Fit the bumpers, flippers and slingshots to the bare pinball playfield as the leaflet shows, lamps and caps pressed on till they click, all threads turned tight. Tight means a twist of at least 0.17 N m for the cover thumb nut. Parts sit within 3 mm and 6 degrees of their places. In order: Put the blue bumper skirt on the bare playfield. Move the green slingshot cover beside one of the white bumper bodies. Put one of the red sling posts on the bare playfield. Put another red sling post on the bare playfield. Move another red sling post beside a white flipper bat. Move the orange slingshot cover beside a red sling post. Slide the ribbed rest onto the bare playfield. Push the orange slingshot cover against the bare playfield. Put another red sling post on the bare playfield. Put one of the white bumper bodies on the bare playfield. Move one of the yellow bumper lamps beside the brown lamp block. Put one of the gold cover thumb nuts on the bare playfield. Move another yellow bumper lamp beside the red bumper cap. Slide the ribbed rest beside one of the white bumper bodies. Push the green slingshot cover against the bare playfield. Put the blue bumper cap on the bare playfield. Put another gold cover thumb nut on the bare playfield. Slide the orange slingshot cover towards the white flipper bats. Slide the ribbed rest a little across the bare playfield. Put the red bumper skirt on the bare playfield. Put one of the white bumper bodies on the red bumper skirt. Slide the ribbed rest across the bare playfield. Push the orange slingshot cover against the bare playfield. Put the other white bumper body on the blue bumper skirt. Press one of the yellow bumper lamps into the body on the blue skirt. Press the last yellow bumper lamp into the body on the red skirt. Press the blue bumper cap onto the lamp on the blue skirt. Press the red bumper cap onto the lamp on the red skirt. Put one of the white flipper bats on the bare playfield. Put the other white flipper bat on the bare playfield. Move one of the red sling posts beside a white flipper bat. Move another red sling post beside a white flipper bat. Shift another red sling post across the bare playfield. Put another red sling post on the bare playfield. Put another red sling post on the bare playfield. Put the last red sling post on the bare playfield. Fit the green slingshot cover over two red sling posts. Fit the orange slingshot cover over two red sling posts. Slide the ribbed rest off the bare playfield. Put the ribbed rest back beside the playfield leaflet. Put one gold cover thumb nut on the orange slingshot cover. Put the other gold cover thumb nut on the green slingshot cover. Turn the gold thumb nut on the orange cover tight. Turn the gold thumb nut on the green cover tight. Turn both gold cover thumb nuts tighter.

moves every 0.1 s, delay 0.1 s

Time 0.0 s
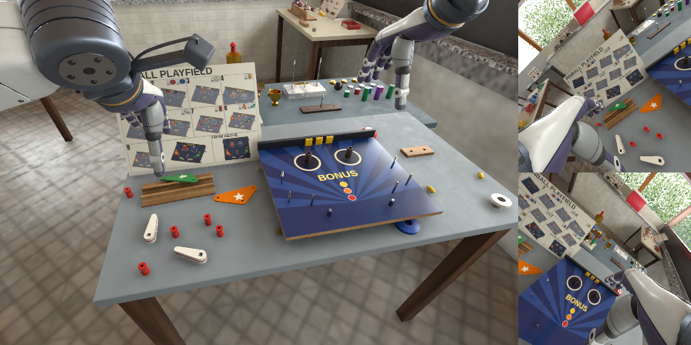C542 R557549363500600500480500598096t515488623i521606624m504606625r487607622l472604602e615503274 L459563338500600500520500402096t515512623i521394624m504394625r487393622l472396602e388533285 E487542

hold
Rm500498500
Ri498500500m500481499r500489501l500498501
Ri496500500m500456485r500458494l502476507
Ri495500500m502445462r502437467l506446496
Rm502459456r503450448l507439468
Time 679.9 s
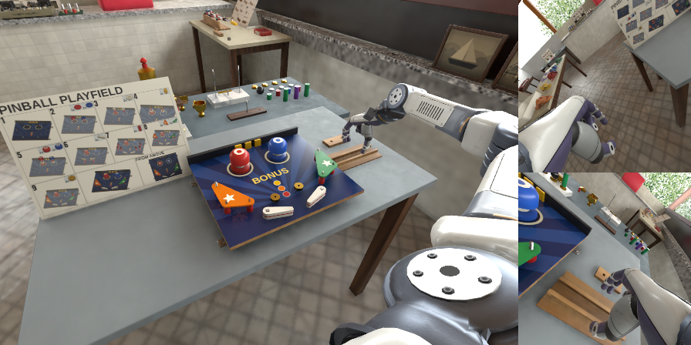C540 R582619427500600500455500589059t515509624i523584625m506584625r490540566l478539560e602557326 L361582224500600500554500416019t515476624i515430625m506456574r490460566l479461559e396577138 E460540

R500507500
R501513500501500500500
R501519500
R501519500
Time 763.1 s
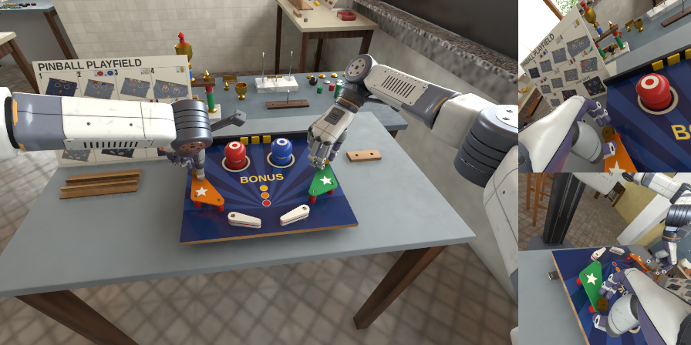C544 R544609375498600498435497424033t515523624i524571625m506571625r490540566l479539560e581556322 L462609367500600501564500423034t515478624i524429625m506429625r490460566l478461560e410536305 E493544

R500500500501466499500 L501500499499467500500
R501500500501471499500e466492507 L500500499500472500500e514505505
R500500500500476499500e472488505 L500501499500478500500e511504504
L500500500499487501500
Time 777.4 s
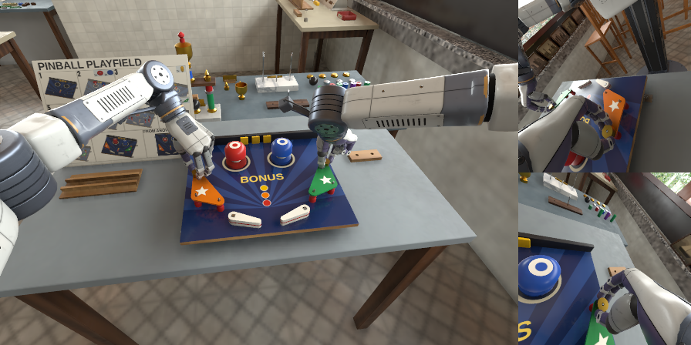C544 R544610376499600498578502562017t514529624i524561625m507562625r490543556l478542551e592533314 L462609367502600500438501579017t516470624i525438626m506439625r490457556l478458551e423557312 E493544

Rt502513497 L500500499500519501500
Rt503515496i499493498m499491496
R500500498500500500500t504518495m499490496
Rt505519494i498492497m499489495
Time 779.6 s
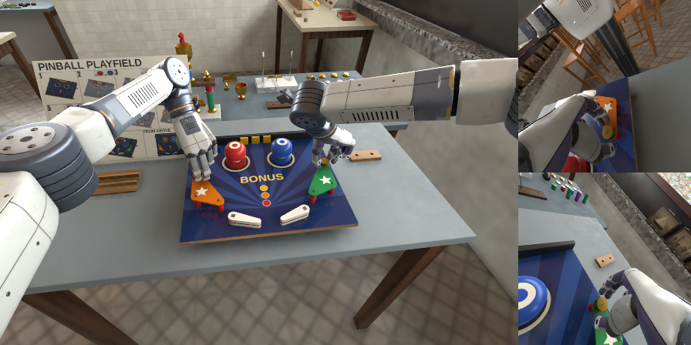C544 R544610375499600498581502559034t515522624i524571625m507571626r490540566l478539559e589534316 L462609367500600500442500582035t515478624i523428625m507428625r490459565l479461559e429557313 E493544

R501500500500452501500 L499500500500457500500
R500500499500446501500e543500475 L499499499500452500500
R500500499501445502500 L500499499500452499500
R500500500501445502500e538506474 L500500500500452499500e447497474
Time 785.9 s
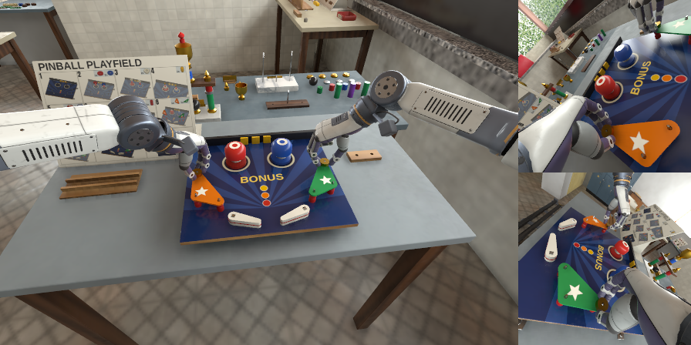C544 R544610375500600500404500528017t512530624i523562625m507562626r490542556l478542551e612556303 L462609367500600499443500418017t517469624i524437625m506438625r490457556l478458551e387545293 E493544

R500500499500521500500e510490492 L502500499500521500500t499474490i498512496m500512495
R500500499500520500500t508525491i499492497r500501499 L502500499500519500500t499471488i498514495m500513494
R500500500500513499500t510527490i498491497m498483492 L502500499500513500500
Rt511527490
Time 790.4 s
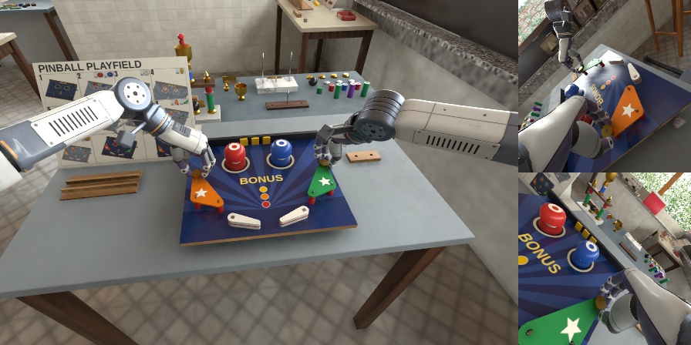C544 R545611376501600500468500595010t511532623i524563625m505552623r490543556l478542551e616550299 L461611367500600500400500498016t516469624i524438625m507438625r490457556l478458551e396559300 E493544

Rt505508498i499495498m500499499 L501500498500506500500
Rt500499500i500501500m499501500 L500500498499510500500
Rt501496500i500503500m500503500 L500500498499513500500
Rt501495500i500505500m500505500 L501500498500513500500t496471488m499512495
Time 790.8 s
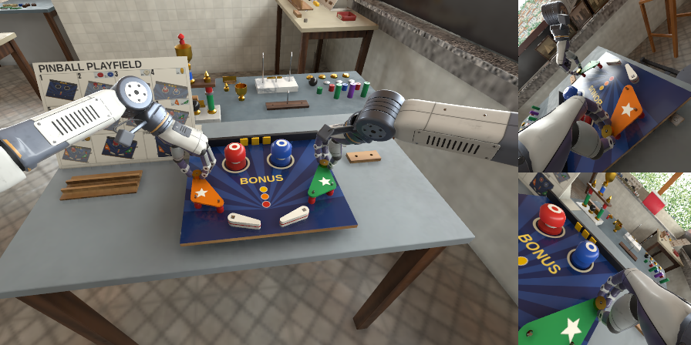C544 R545611376501600500468500595014t510530623i524565625m504554623r490543556l478542551e616550299 L462611367500600500400500509016t516469624i524437625m507438625r490457556l478458551e399560301 E493544

R494500497t504489500i500512499m500515500r500498504l501498503 L500500497500509500500
Rt506489501i500507500m501519501l500499503 L500499497
Rt509490501m502518501r500498507l500498505
Rt511495501m502506501r500500504l500499503
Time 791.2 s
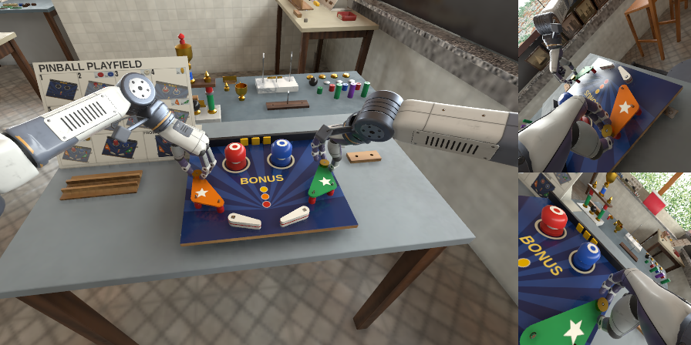C544 R544611375500600500468500595038t508519623i524574625m505571624r490541559l478541554e616550299 L462611367501600500401501516016t513469624i524437625m506439625r490457556l478458551e401560302 E493544

Rt512498501m501499501r500500503 Lt500472488
Rt513499501r500500502l501500502 L500499497499503501500
Rt514501501r500500502 L500499497499508501500
Rt515501501r500500502 L500499497500512501500
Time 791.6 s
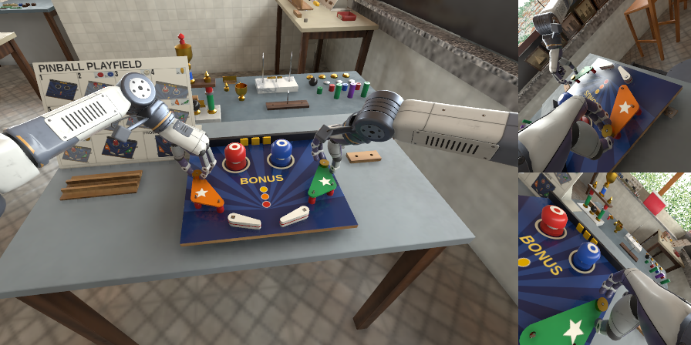C544 R544611375500600500467500595041t510517624i524573625m506573625r490541564l479539557e616550299 L462611367501600500402501518016t513469624i524437625m506439625r490457556l478458551e402560303 E493544

Rt515502501r500500502l500500502 L500499497500514500500
Rt515503500 L500499497500511500500e511496507
Rt516504500 Lt501471488
Rt516504500 L500499497499503501500
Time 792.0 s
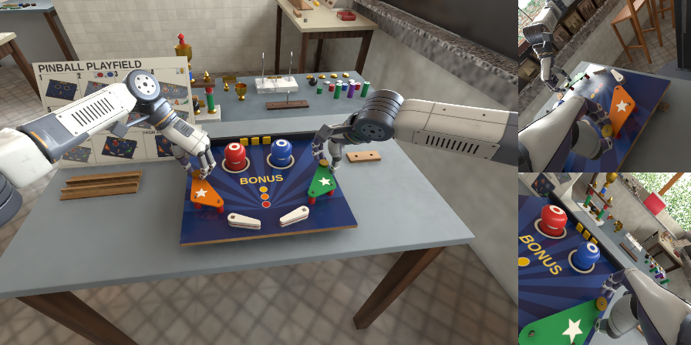C544 R545611376501600500467500594040t511517624i524573625m506573625r490541566l478539559e616550299 L462611367501600500405501532016t514469624i524437625m506440625r490457556l478458551e405559305 E493544

Rt517505500
Rt517505499
Rt518506499
L499499496500505501500
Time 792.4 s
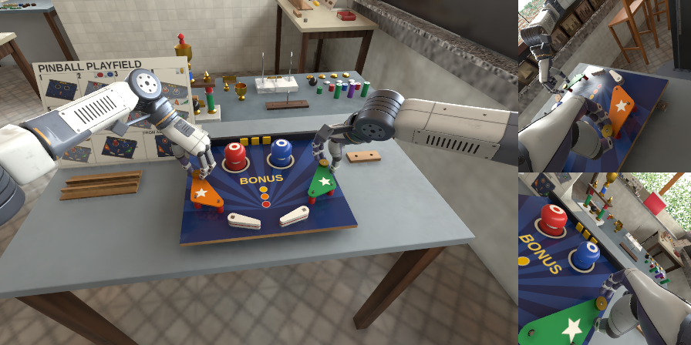C544 R545611376501600500467500594040t512518624i524573625m506573625r490541566l478539559e616550299 L462611367501600500406501533016t514469624i524437625m506440625r490457556l478458551e406559305 E493544

Rt518507499 L499499496500510501500
Rt519507499 L499499496500514500500
Rt519508498 L499499496499514500500
Rt519509498
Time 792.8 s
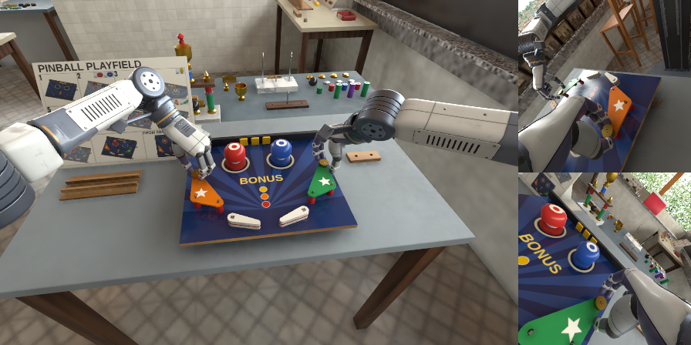C544 R545611375501600500467500594040t513518624i524573625m506573625r490541566l478539559e615550299 L462611367501600500411501546016t515469624i524437625m506440625r490457556l478458551e410560307 E493544

hold
Rt519510498 L499499496500502501500i498514495m500509496
hold
Rt519510498
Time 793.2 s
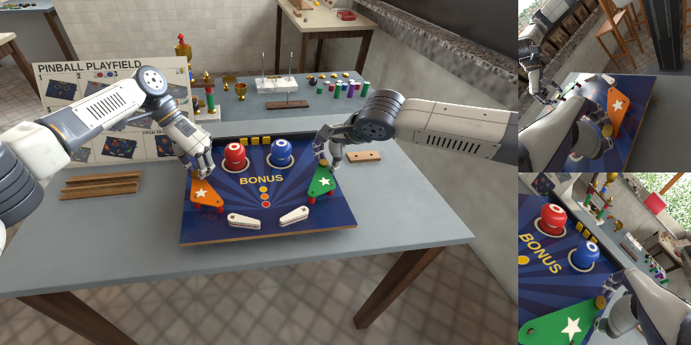C544 R545611375501600500467500594039t514518624i524573625m506573625r490541566l478539559e615550299 L462611367501600500412501548016t515469624i524437625m505440625r490457556l478458551e411560308 E493544

Rt519511498 Lt499485495i499507498m500505498
Rt520511498 Lt500499500i500500501m501500500
Rt520512497 Lt500502500i500498500m500498500
L498500496t500503500i500496500m500495500
Lt500508499i500490500m500489500r500501502l500501501
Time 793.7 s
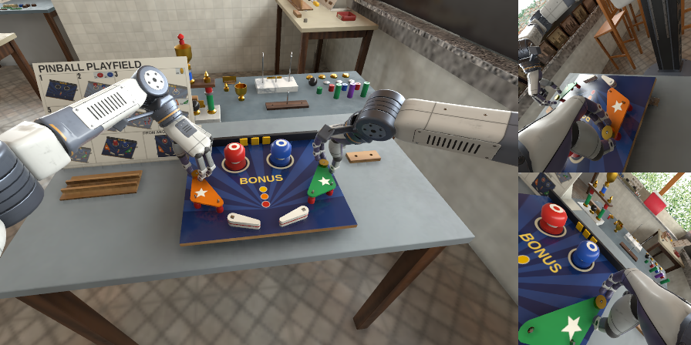C544 R545611376501600500467500594038t514520624i524573625m506573625r490541566l478539559e615550300 L462610366500600500413500549024t515474625i524434625m505437625r490457556l478458551e411560308 E493544

Rt520511497 Lt500508499i500493500m500489500r500502504l501502505
Lt500506499m501493500r500501503l500501504
Rt520512497 Lt500501500i500499500r500501506l501502504
Rt519512497 Ll500501504
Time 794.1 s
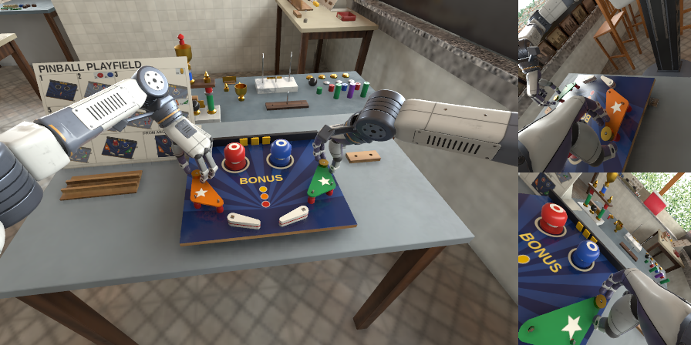C544 R545611376501600500467500594038t514520624i524573625m506573625r490541566l478539559e615550300 L462610366500600500413500549038t515481624i524428625m506427625r490459561l478460555e411560308 E493544

Lr500501505l501501504
Lt500499500i500499500r500500502
Lr500500502
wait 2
R492499499t519513497 L498499501
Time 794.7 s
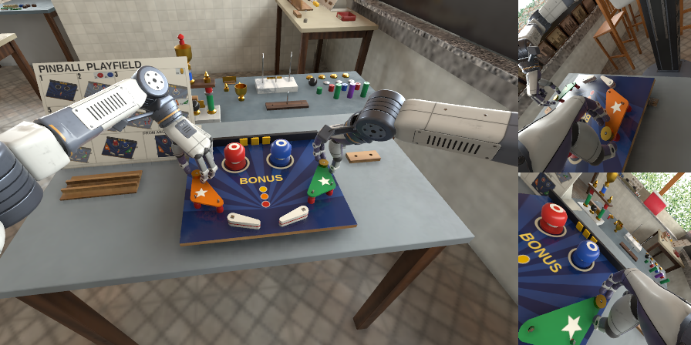C544 R545611376501600500467500594038t514520624i524573625m506573625r490541566l478539559e615550300 L461610366500600500413500549038t515480624i524427625m506427625r490460566l479461559e411560308 E493544

R492496499 L498497501
R492493499t518513497 L498494500
R491489500 L498492500
R491488500 L498492499
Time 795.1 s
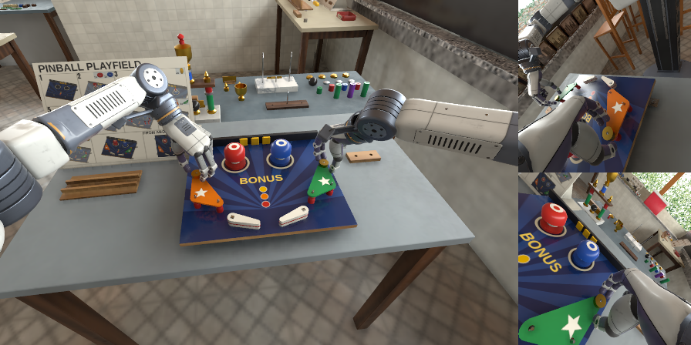C544 R544609375500600500467500594031t525527623i524573625m506573625r490541566l478539559e615549299 L461608366500600500413500549038t515480624i524427625m506427625r490460566l479461559e411559308 E493544

Rt498500500 Ll500500501
Rt488491502
Rt486490502
R501500500t491493501
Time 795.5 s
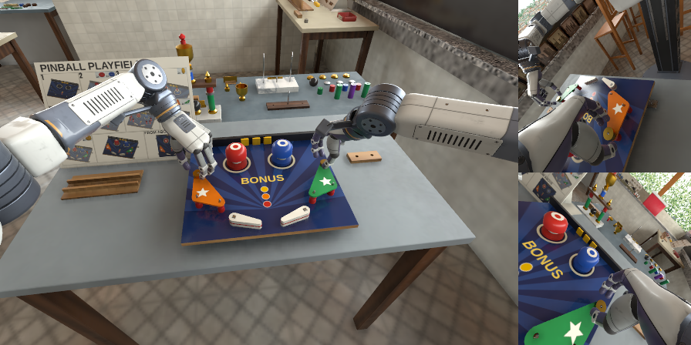C544 R544608375500600500467500595034t520524624i524573625m506573625r490541566l478539559e616549300 L462607366500600500413500549038t515480624i524427625m506427625r490460566l479461560e411558308 E493544

hold
L499500500
hold
R500499499
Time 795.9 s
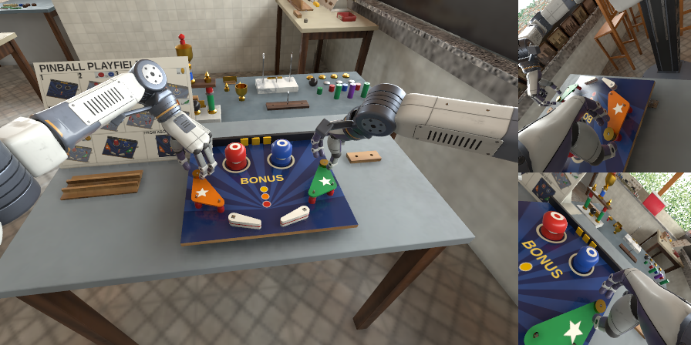C544 R544608375500600500468500595037t516521624i524573625m506573625r490541566l478539559e616549300 L462607366500600500413500549038t515480624i524427625m506427625r490460566l479461560e411558308 E493544

hold
hold
hold
hold
R500500500500486500500t500503500i500498500m500498500 L500500500500480500500t500498500
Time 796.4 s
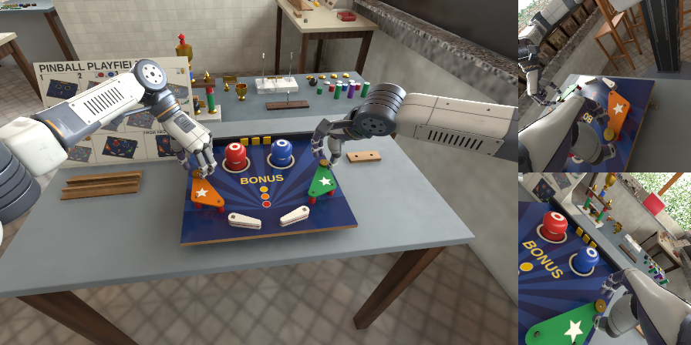C544 R544607375500600500468500595037t515521624i524573625m506573625r490541566l478539559e616549300 L462607366500600500413500549038t515480624i524427625m506427625r490460566l479461560e411558308 E493544

R500500500499472500500t500507499i499496499m500496499r500500498l500500499 L500500500500460500500t500492499i500503500m500503500r500500498l500499498e458499480
R500500500500464500500t500502500i500499500m500499500r500499500l501500500 L498500499500448500500t500497500i500501500m500501500r499500500l500499500
R499499500500463500500t499499500 L499499499500447500500t500491498i500505499m500505499r500500498l500499498e455488472
R501501500500463500500 L500500500500448500500t500503501i500500501m500499501r500500501l500500501
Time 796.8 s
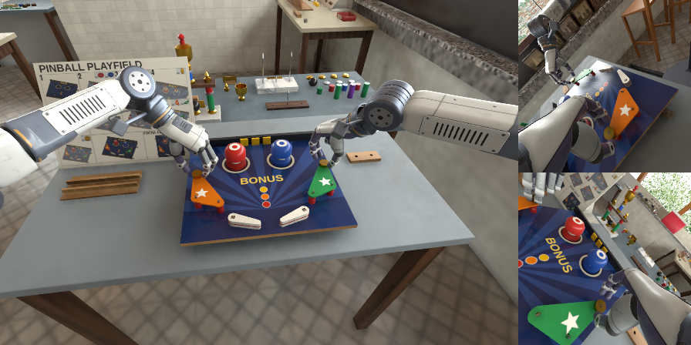C544 R544608375501600500432501573031t515524624i524571625m506571625r490540566l479539559e617551299 L462608366499600499400499492030t515474624i524429625m506430625r490460565l479460559e395557300 E493544

R501500501500464501500 L502499500501449499500i500499501m500499501e471475477
R501501500500467501500 L502499500501453499500
R500500500500470501500 L501499499501458499500
R500500500500471500500e486505513 L500500500500460500500e498473495
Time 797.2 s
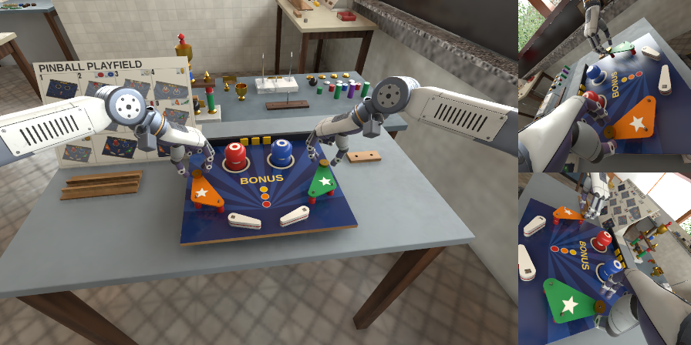C544 R544608375500600500407500536033t515523624i524572625m506571625r490540566l479539559e614555302 L462607366500600499425499434034t515477625i524429626m506429626r490459566l478461560e387547293 E493544

R499500501500472500500 L500500500500461500500e501485499
R500500501500472500500 L501499500500461500500e503503503
R500501500500478500500 L500500500501468500500e502517504
R500500500500488500500 L500500501501482500500
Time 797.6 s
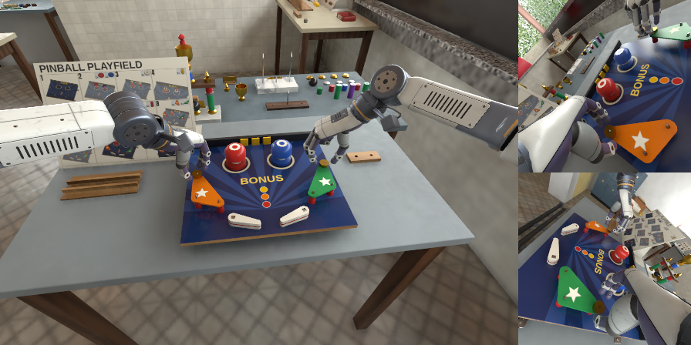C544 R544607375499600500400499504033t515523624i524572625m506571625r490540566l479539559e607556308 L462607366500600499461499408034t515477625i524429626m506429626r490459566l478461560e388546293 E493544

R500500500
hold
L500500500500500500500
hold
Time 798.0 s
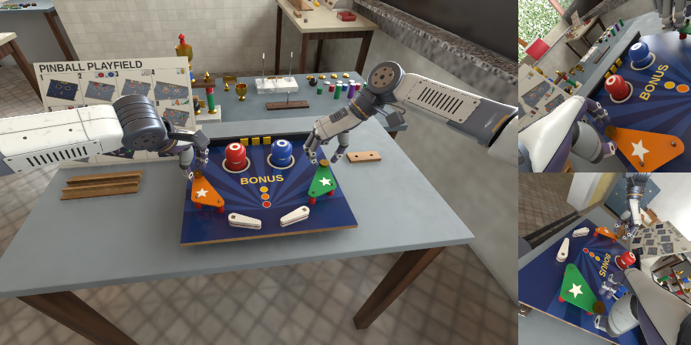C544 R544608375500600500400500498033t515523624i524572625m506571625r490540566l479539559e606556308 L462607366500600500470500405034t515477625i524429626m506429626r490459566l478461560e388547294 E493544

hold
R500500501
R501500501
hold
hold
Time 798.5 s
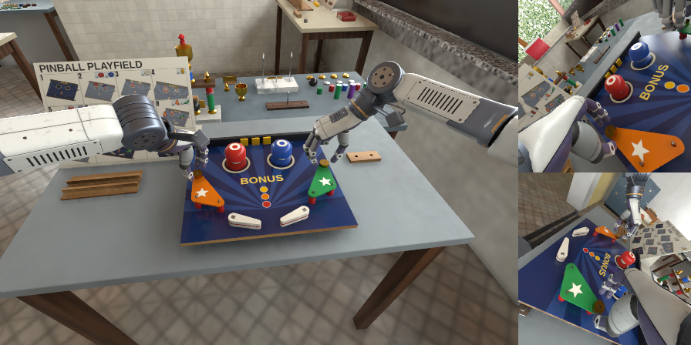C544 R544608375500600500400500498033t515523624i524572625m506571625r490540566l479539559e606556308 L462607366500600500470500405034t515477625i524429626m506429626r490459566l478461560e388547294 E493544

hold
R501504501 L501503501
R502508501 L501506502
R501509501 L501508501
R500507501 L500507501
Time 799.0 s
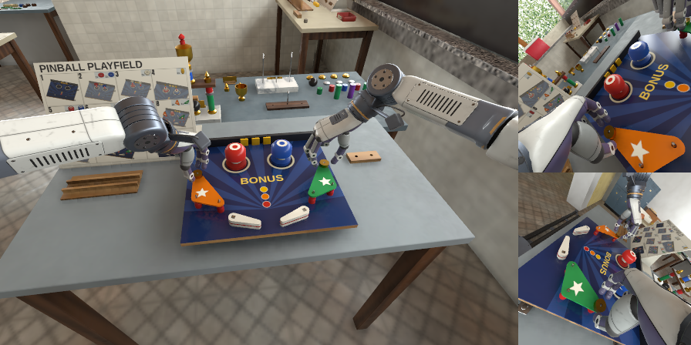C544 R544610375500600500400500498033t515523624i524572625m506571625r490540566l479539559e606557308 L462609367500600500470500405034t515477625i524429626m506429626r490459566l478461560e388548294 E493544

R500504500 L500504500
R500503500 L500502500
hold
hold
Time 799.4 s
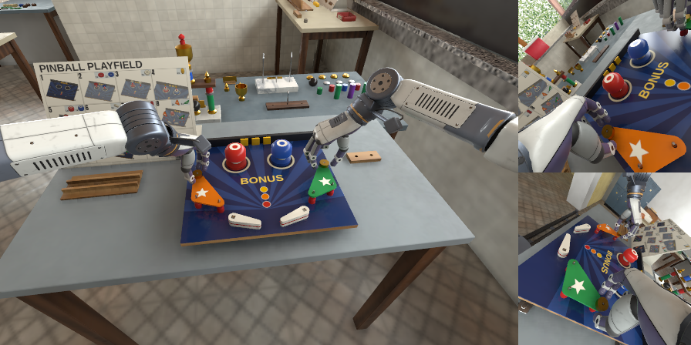C544 R544611376500600500400500498033t515523624i524572625m506571625r490540566l479539559e606558308 L462610367500600500470500405034t515477625i524429626m506429626r490459566l478461560e388549294 E493544

hold
Rt500504500i500495500m500495500 Lt500494500i500507500m500506500
hold
Ri500495500m500495500 Lt500494500i500507500m500506500
Rt500503500i500494500m500495500 Lt500495500i500507500m500506500
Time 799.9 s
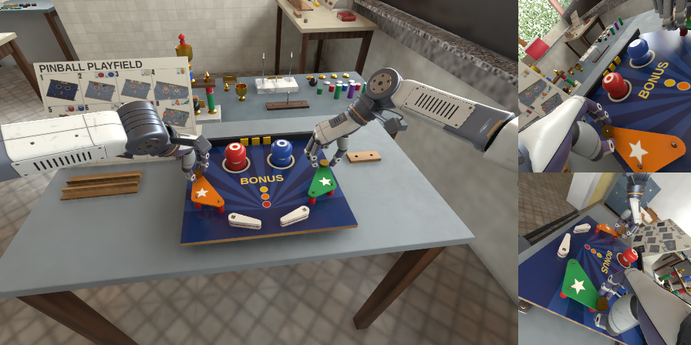C544 R544611376500600500400500498025t515527624i524567626m506566625r490540566l479539559e606558308 L462610367500600500470500405022t515472625i524436626m506435626r490459566l478461560e388549294 E493544

Rt500503500i500494500m500495500 Lt500495500i500507500m500506500
Ri500496500m500495500 Lt500499499i500503499m500501499
R501501499500500499500t500498500i499499499m500495500 Lt501488496i499507497m500505497r500500499l501500499
R501501499t500501500i499496499m500499500 Lt502476492i498512495m499510495r500500497l501500497
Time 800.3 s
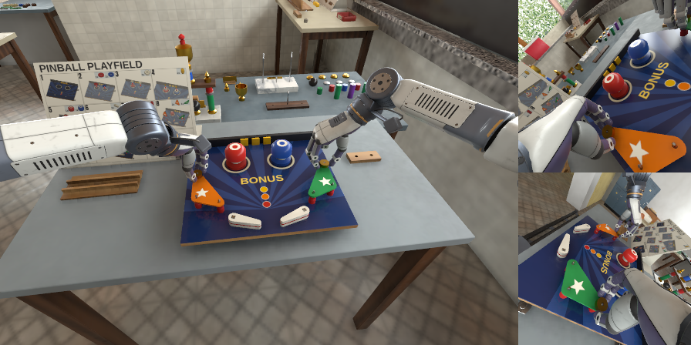C544 R544611376500600500400500498022t515527624i524566626m506562626r490540566l479539559e606558308 L462610367500600500470500405019t515471624i524437626m506437625r490459566l479461560e388549294 E493544

Rt501512497i499491497m500495497r500501499l500500499 Lt503470488i497516494m499514494
Rt502523493i498485496m499490495r500500497l500500497 Lr500500497l501500497
Rt503529489i498481494m499486493 Li497517494m500513494r500500497l500500498
Ri497481494r500500497 Ll500500498
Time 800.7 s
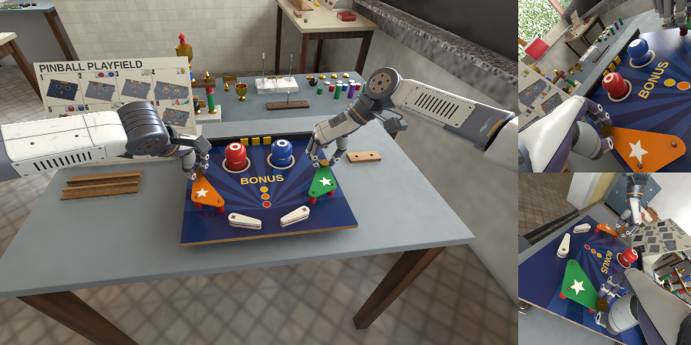C544 R544611376500600500400500498018t515529624i524566626m506560625r490540563l479539557e606558308 L462611367500600500470500405016t515469624i525438626m506438625r490460561l479461556e388549294 E493544

Rr500500497l501500498 Lr500500497l500500498
Ri497481493l501501498
Rr500500497l500500498 Lr500499497l500499498
Rl500500498
Rr500501497l500500498
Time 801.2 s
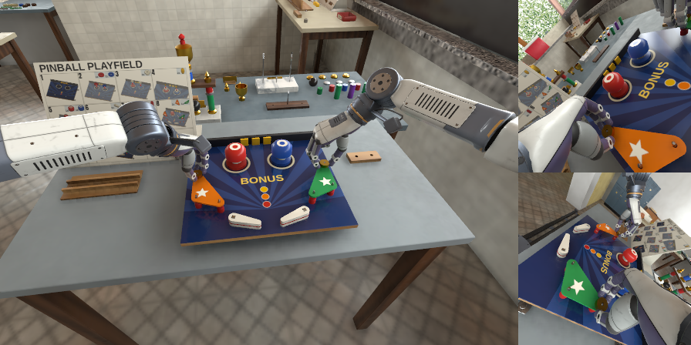C544 R544611376500600500400500499018t515529624i523565626m506560625r491540559l479540554e606558308 L462611367500600500470500404016t515469624i526439626m507438625r490459558l479460553e388549294 E493544

Lt504471488r499499498l500499498
Ri498481493m500488494l500501498
Rr499501499
Lr500498499l500499499
hold
Rr500501499l500501499 L501500500500501500500
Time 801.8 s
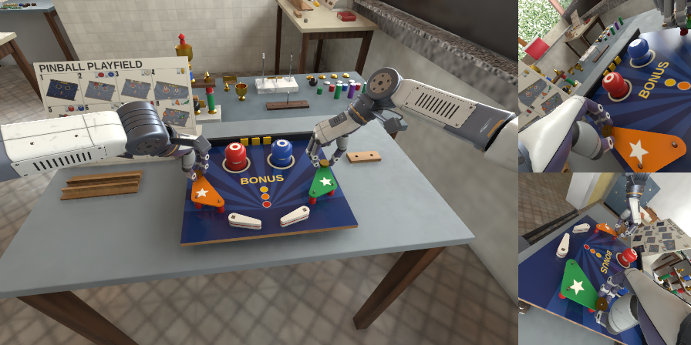C544 R544611376500600500400500499018t515529624i524565626m506560625r490541557l478541552e606558308 L462611367500600500470500404016t515469624i526439626m507438625r490457556l478458551e388549294 E493544

R501501498500505500500 L501500500500507500500
R501501498500513500500 L501500499500514500500
R501500497500519499500 L502500499500519500500
R500500497500520499500 L502500499500520500500
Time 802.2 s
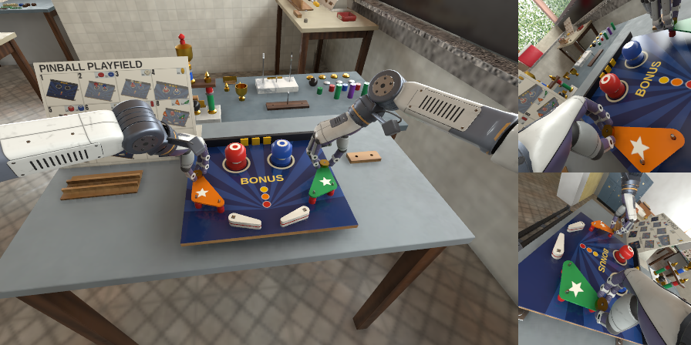C544 R544611375500600500401500517017t512530624i525563625m506561625r490542556l478542551e610558306 L462611367500600500453500411016t518469624i525438626m506439625r490457556l478458550e387550293 E493544

R500500498500514500500 L503500498500515500500i495518493m499512495
Rt508528489i497484494r500501500
hold
hold
